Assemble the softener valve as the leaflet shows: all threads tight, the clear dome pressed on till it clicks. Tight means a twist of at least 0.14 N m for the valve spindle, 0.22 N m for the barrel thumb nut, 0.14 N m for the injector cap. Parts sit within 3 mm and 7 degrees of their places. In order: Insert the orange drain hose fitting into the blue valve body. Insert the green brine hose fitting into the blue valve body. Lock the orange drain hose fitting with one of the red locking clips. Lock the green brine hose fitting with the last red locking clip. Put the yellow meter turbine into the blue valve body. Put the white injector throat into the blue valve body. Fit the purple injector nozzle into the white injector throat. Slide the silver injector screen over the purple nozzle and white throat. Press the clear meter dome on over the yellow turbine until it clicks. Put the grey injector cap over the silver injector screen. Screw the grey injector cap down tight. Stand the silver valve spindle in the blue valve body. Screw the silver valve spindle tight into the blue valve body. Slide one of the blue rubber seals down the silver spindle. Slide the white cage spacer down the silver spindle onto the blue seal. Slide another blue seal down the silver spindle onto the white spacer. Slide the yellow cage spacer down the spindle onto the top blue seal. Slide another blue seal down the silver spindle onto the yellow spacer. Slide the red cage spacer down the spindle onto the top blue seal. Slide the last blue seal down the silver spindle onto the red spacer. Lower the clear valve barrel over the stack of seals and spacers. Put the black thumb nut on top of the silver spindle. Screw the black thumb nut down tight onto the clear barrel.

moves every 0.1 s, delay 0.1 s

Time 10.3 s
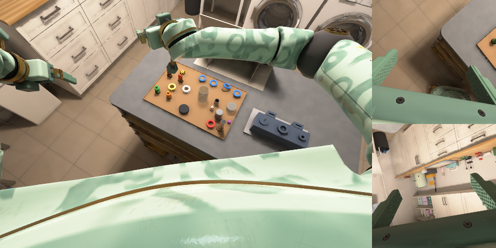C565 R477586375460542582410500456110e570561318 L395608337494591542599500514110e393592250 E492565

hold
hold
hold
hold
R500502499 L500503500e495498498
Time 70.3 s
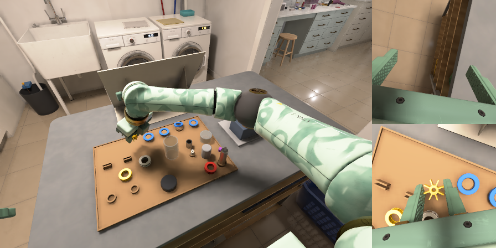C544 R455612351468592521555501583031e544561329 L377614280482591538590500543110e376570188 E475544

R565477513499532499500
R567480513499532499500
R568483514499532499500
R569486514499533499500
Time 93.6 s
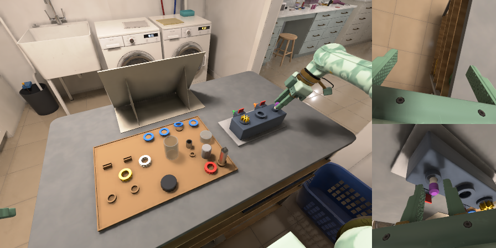C544 R594606389464593509477501403030e610547311 L377614280481591538590500543110e376570188 E475544

R500487500
R497477499500499500500
R488467495500494499500
R476466490501488498508
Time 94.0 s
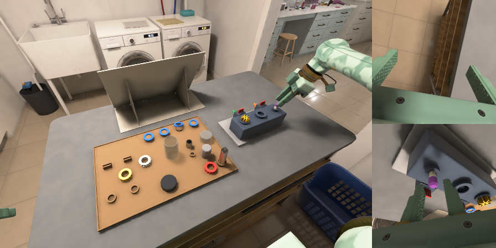C544 R594601389464593509477501403030e611545311 L376614280481591538590500543110e376570188 E475544

R459482483503479496500
R446502477504472494500
R439514475504468493500
R439516475504467493500
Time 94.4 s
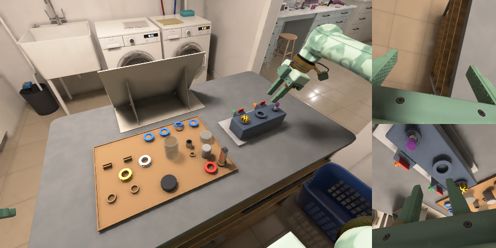C544 R578593382468595504505506400038e613543309 L376614280481591538590500543110e376570188 E475544

R438516475504467494500
R439516474504468494500
R439515474504468494500e478504518
R440515475504468494500
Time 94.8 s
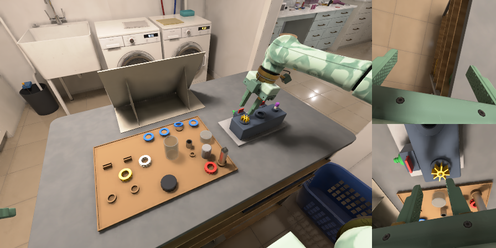C544 R553600372478597498550509414038e608546314 L377614280481591538590500543110e376570188 E475544

R440515476504468493500
R440516476504468493500
R440515476504468494500
R442515476504469494500
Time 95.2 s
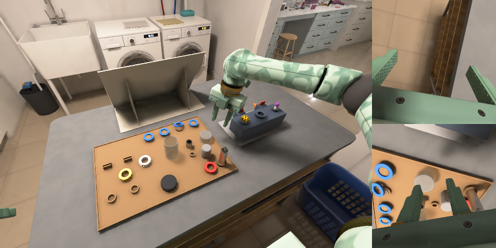C544 R528607362490599496584507447038e594549323 L376614280481591538590500543110e376570188 E475544

R446516478504471494500
R454517482504476495500
R473519490503486497500
R490518496501494500500
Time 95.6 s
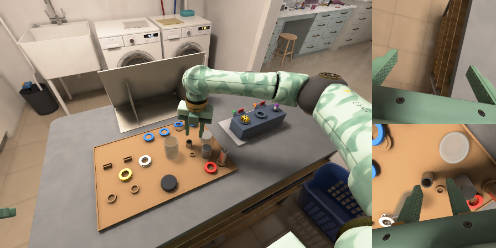C544 R506614353500600499599500486038e575553329 L377614280481591538590500543110e377570188 E475544

R499511499
hold
hold
hold
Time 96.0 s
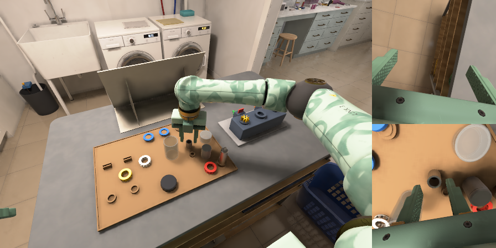C544 R503619352500600500600500491038e572556329 L376614280481591538590500543110e376570188 E475544

R502506502500501500500
R503513504
R502517503
R501515501
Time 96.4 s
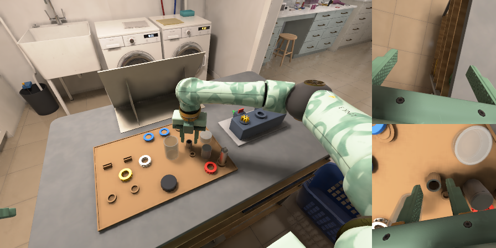C544 R503621352500600500600500490038e572558329 L376614281481591538590500543110e376570188 E475544

R500509500
R500503499500500500477
hold
hold
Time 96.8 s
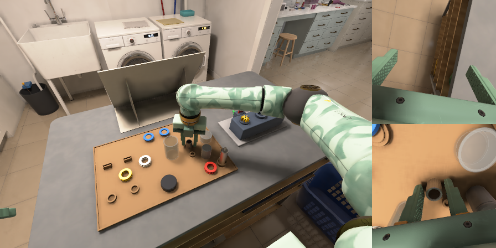C544 R503626353500600500600500490023e571560329 L377614280481591538590500543110e377570188 E475544

hold
R500497500
R500490500
R501481500
R505469501
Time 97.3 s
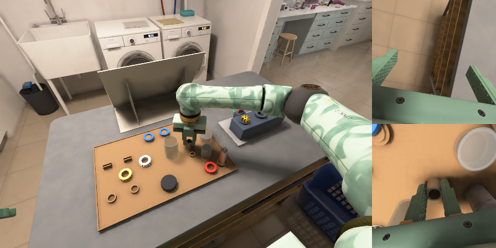C544 R503624353500600500600500490023e571559329 L377614280481591538590500543110e377570188 E475544

R513460504
R530461511
R546466518
R555470521
